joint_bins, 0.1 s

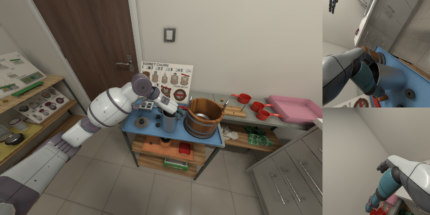R joints 15 36 70 137 56 -62 73, 458 -625 472, 94 29 -19, 34 -89 30, 119, tips 21 -14 152, 30 130 154, 6 130 155. L joints 69 36 -39 117 73 -77 -55, 653 37 138, 42 -10 -90, 25 97 0, 88, tips 21 -4 154, 30 -112 155, 6 -112 154. Torso joints 430. Base. Head 10 43. Camera 220 14 589, 72 12 -68, 17 -99 0

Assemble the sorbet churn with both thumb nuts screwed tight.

128 128 128 128 128 128 128 255 128 128 128 128 128 128 128 128 128 131 128 129 129 130 126 130 156 128 128 128 128 128 128 128 128 128 128 128 128 128 128 128
